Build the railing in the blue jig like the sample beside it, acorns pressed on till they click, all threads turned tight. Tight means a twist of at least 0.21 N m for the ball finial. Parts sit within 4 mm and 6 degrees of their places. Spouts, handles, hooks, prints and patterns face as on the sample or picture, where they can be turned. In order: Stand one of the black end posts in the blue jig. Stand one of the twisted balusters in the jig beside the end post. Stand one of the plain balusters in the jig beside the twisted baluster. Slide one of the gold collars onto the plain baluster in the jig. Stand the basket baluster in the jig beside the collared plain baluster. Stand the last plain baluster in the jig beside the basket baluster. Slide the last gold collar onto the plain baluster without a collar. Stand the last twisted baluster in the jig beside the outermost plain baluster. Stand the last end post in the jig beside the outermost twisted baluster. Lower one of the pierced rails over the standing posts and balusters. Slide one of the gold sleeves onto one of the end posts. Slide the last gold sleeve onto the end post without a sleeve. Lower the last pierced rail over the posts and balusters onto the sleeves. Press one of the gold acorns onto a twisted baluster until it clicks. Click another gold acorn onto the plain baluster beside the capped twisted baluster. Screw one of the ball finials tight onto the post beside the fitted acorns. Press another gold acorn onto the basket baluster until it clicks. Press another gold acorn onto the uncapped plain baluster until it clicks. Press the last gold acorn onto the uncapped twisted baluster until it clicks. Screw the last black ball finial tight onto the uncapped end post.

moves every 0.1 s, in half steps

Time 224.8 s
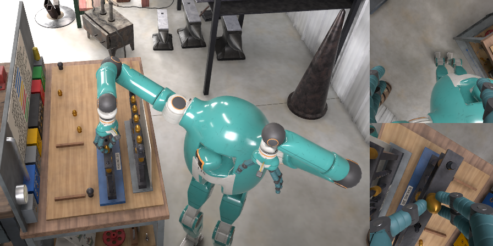C547 R446828520494600493424491436012t500486643i512514646m488516646e444789596 L585793460500600500411500546126t500575645i512426647m488426647e650769451

hold
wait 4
R500502500
R499502502
hold
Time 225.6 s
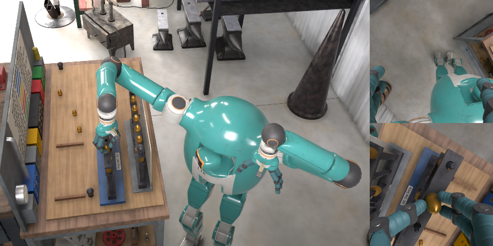C547 R446828520494600494424491436016t500484643i512516646m488518646e444789596 L585793460500600500411500546126t500575645i512426647m488426647e650769451

hold
hold
R500494500t500489501i500509500m500508500
R500484500t500476501i500518500m500517500
R500472500t500480502i500517501
